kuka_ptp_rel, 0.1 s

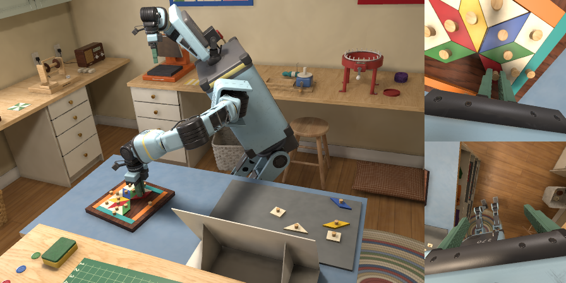R joints 155 38 -81 99 -52 115 -109, 390 -185 447, 0 0 -100, 0 -100 0, 110. L joints -51 122 58 97 -86 68 11, 507 374 36, 0 -1 -100, -44 -90 1, 13. Torso joints 402. Base. Camera 279 1712 971, -6 -87 -48, -99 11 -8

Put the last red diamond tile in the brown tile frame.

R: PTP_REL {A1 -0.05, A2 -0.02, A3 -0.02, A4 0.03, A5 -0.02, A6 -0.04, A7 0.03}
L: PTP_REL {A1 0.18, A2 0.12, A3 -0.37, A4 0.07, A5 0.12, A6 -0.19, A7 0.07}
L: GRIP(28.4)
